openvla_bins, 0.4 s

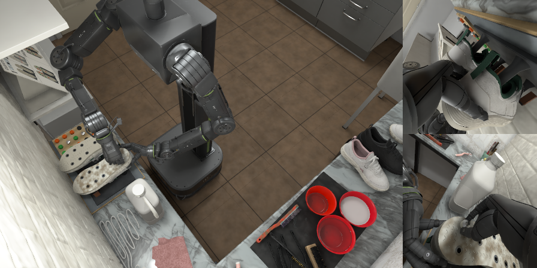R -334 104 1186, 5 44 90, 43 80 -42, 7, tips 13 26 105, 13 53 106, 6 38 58, -9 35 52, -18 34 47. L -348 111 1252, -76 53 -38, 65 66 -37, 66, tips 13 7 104, 18 -70 106, 3 -74 105, -10 -75 102, -23 -72 92. Base. Camera 1271, 0 -49 -87

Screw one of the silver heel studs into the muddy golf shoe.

128 128 128 128 128 128 38 120 126 128 135 129 128 128 128 128 128 128 128 128 128 128 128 128 128 128 128 128 161 128 128 128 128 128 128 128 128 128 128 128 128 128 128 128 128 128 128
